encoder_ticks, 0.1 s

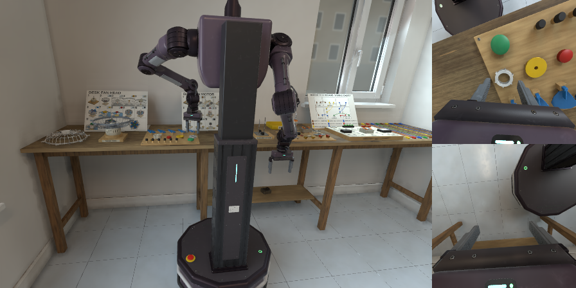R joints -45 -8 28 99 -25 -54 -5, 118 -336 642, 0 0 -100, 0 100 0, 110. L joints 70 37 -104 96 -66 -19 124, 414 147 804, 0 0 -100, 39 92 0, 59. Torso joints 790. Base. Camera -989 222 1184, 94 -15 -31, -15 -99 3
1540,1961,2368,3179,1767,1439,1988,110,2849,2467,868,3145,1300,1837,3463,59,790,0,0,2048

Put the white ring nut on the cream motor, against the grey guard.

1540,1961,2368,3179,1767,1439,1988,110,2836,2459,861,3124,1318,1833,3438,59,790,0,0,2048
